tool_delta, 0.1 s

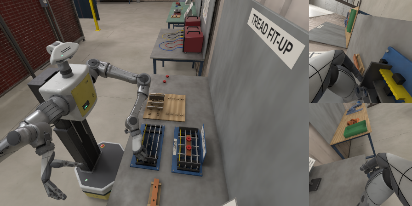R -348 644 283, 78 62 -10, -35 29 -89, 104, tips 9 -10 133, 25 112 135, 7 113 135, -11 113 131. L -80 904 530, 55 81 -19, 19 10 98, 6, tips 16 -35 135, 17 -67 136, 7 -47 77, -11 -43 70. Base. Camera 959, -2 66 75, 100 3 0

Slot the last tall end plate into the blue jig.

R500500500500500500500 L483507476500500500499t499500500i500500499m500499502r500500501
